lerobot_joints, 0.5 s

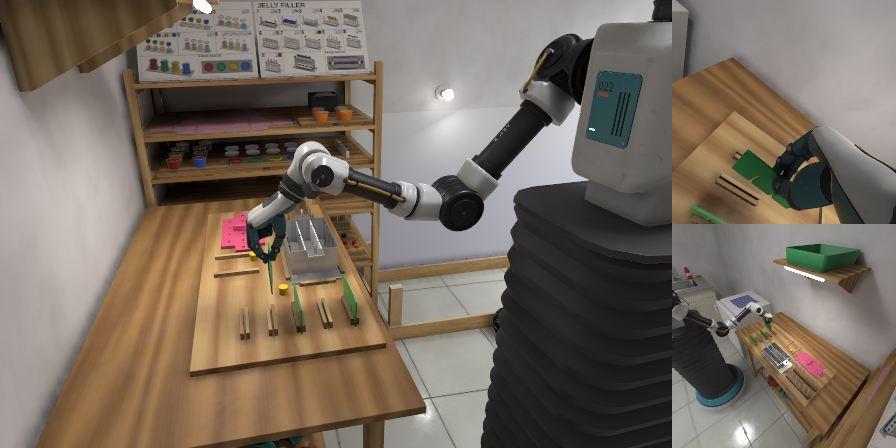R joints 31 7 83 5 -76 2, 599 -287 180, 1 0 -100, 100 -6 1, 0, tips 15 40 124, 24 53 125, 7 52 126, -10 40 59, -21 39 54. Torso joints 455. Base. Camera 674 605 630, -22 -89 -39, -97 25 -2
{"j1.pos": 30.8, "j2.pos": 7.2, "j3.pos": 82.8, "j4.pos": 5.2, "j5.pos": -76.3, "j6.pos": 2.0, "grip.pos": 0, "thumb_x.pos": 15.5, "thumb_y.pos": 39.9, "thumb_z.pos": 124.2, "index_x.pos": 23.7, "index_y.pos": 53.4, "index_z.pos": 125.0, "middle_x.pos": 6.6, "middle_y.pos": 52.3, "middle_z.pos": 125.6, "ring_x.pos": -9.7, "ring_y.pos": 39.9, "ring_z.pos": 59.4, "little_x.pos": -20.7, "little_y.pos": 39.3, "little_z.pos": 54.3, "t1.pos": 455.0, "forward.pos": 0.0, "left.pos": 0.0, "turn_left.pos": 0.0}

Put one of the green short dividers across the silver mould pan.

{"j1.pos": 30.2, "j2.pos": 7.1, "j3.pos": 84.9, "j4.pos": -6.1, "j5.pos": -81.1, "j6.pos": 15.6, "grip.pos": 0, "thumb_x.pos": 17.2, "thumb_y.pos": 56.5, "thumb_z.pos": 117.5, "index_x.pos": 22.3, "index_y.pos": 47.2, "index_z.pos": 122.4, "middle_x.pos": 5.5, "middle_y.pos": 42.7, "middle_z.pos": 120.7, "ring_x.pos": -10.5, "ring_y.pos": 41.7, "ring_z.pos": 56.7, "little_x.pos": -21.1, "little_y.pos": 40.3, "little_z.pos": 51.7, "t1.pos": 455.0, "forward.pos": 0.1, "left.pos": -0.1, "turn_left.pos": 0.0}
